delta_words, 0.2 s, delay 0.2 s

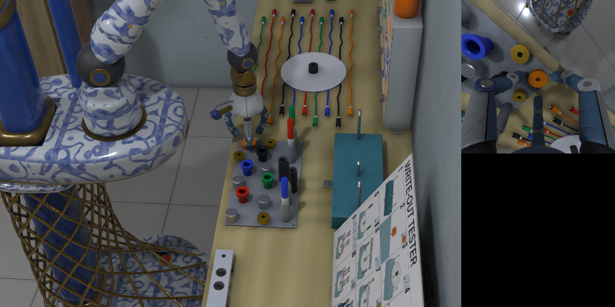R -50 1266 1421, -1 100 -1, -7 0 100, 52, tips 0 -34 147, 29 17 146, -29 17 146. Base. Camera 1302, -5 68 73, 100 7 0

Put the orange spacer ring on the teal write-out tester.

R down 10 tipaway 0 open 1t500500500i500500500m500500500
